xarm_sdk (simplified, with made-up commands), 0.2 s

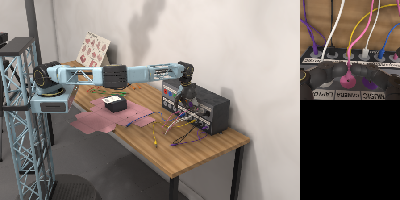R 875 35 140, 18 16 -97, -60 80 2, 4, tips 0 -16 159, 30 95 176, 0 11 161, -30 94 176. Base. Camera 612 -1929 1112, 1 91 -42, 100 -1 0
arm.set_servo_cartesian([874.5, 35.1, 140.4, 179.0, 13.8, -143.1])
arm.set_gripper_position(20)
arm.move_thumb(0.0, -16.1, 158.9)
arm.move_index(30.3, 94.9, 176.0)
arm.move_middle(0.0, 10.8, 160.7)
arm.move_ring(-30.3, 94.4, 176.1)
base.move(0.0, 0.0, 0.0)

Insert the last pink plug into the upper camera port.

arm.set_servo_cartesian([879.7, 38.0, 137.2, 179.2, 14.0, -143.2])
arm.set_gripper_position(3)
arm.move_thumb(0.0, 0.9, 148.6)
arm.move_index(30.3, 95.0, 175.9)
arm.move_middle(0.0, -15.9, 141.5)
arm.move_ring(-30.3, 94.6, 176.0)
